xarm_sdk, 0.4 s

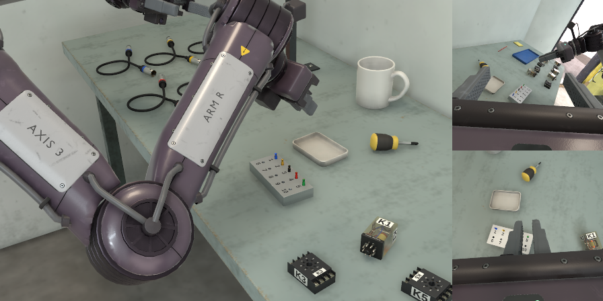R 572 -149 967, 64 20 -74, 28 -96 -1, 14. L 535 178 1038, 38 -92 -7, -86 -38 34, 110. Camera 107 -842 1395, 36 77 -52, 89 -45 -6
right.set_servo_cartesian([572.1, -149.4, 966.7, -179.4, -42.1, 16.1])
right.set_gripper_position(105)
left.set_servo_cartesian([534.9, 178.1, 1037.9, 101.8, -69.7, 11.5])
left.set_gripper_position(850)

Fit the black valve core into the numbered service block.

right.set_servo_cartesian([584.5, -94.9, 888.1, -179.5, -26.2, 13.7])
left.set_servo_cartesian([534.8, 178.6, 1038.0, 101.7, -69.7, 11.5])
